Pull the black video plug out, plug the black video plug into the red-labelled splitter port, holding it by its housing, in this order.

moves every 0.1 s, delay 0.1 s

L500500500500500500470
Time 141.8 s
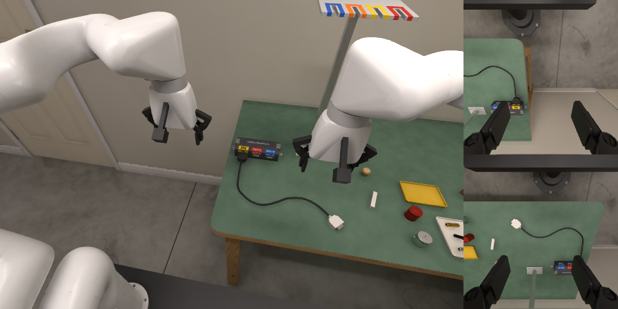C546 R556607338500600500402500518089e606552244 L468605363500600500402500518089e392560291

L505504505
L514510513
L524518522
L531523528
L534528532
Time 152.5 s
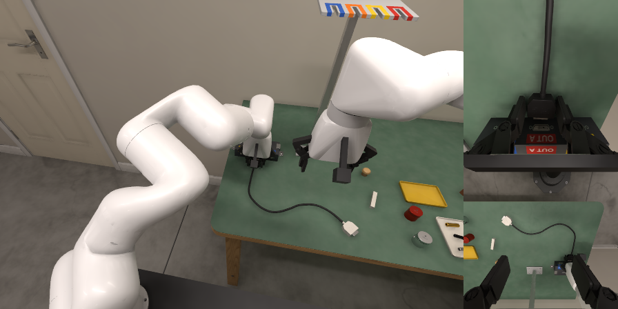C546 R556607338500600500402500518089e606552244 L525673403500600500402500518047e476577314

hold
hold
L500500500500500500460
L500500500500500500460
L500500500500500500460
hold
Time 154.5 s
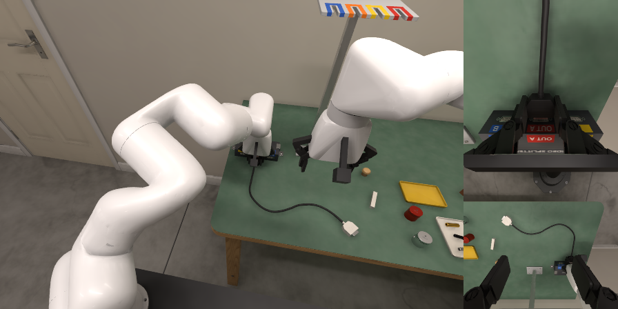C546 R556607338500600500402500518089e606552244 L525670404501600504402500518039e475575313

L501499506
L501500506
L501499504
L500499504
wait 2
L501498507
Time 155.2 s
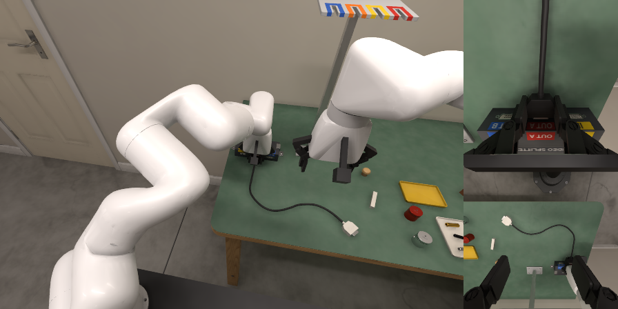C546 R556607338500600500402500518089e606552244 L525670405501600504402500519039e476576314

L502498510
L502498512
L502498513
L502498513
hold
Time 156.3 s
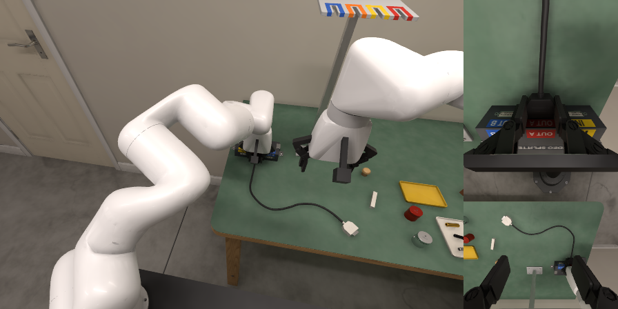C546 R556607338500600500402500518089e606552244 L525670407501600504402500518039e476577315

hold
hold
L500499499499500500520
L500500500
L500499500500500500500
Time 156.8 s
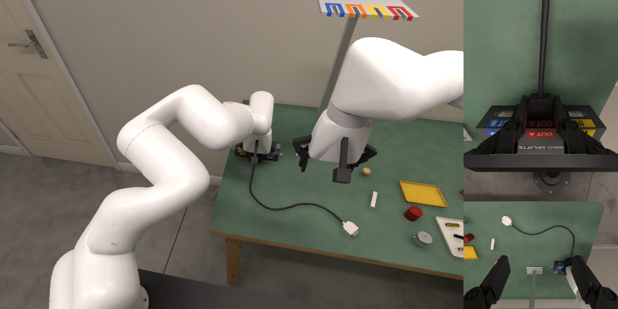C546 R556607338500600500402500518089e606552244 L525670407501600505402500518040e476577314

L500498500
L500490499
L499480498
L499467496
L498459492e491486489
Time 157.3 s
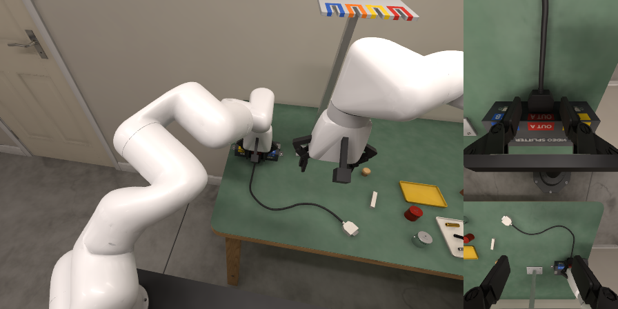C546 R556607338500600500402500518089e606552244 L525666406501600505402500519059e475575313

L498452489
L499451487
L497459487
L498468488
L499482492
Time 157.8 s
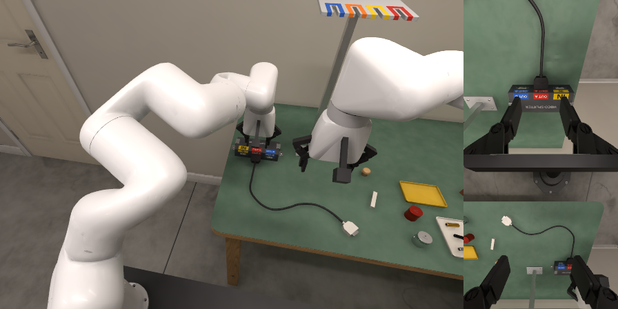C546 R556607338500600500402500518089e606552244 L524643401502600505402501519059e468566307

L500494497
hold
hold
hold
hold
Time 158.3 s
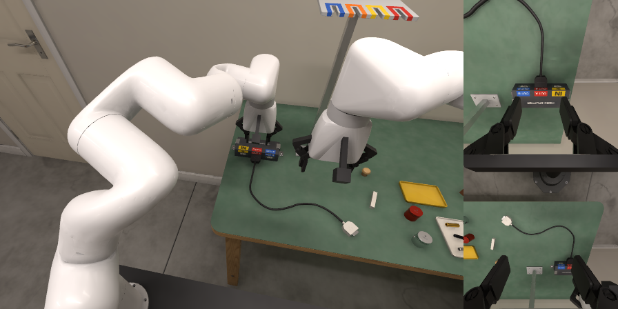C546 R556607338500600500402500518089e606552244 L524638399501600505402500518059e466565306

hold
hold
hold
hold
hold
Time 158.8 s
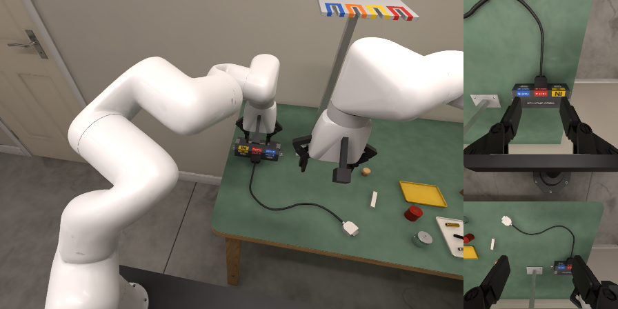C546 R556607338500600500402500518089e606552244 L524638399501600505402500518059e466565306

done
